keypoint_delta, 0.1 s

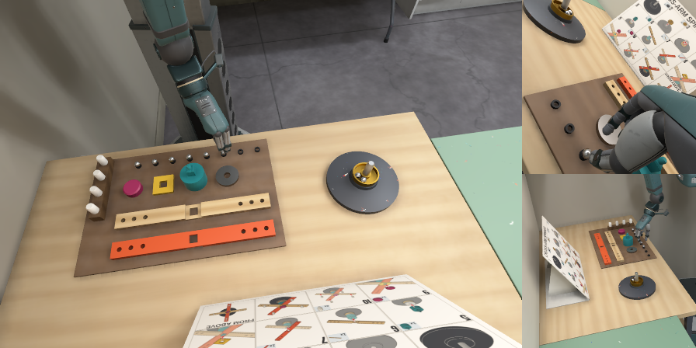R -123 545 421, 0 100 0, 49 -1 -87, 14, tips 15 27 125, 16 67 125, 6 43 74. Base. Camera 605, -4 86 52, 100 5 0

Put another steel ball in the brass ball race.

R493500500503501497498501505t500500500i500499501m500500500 B500500500
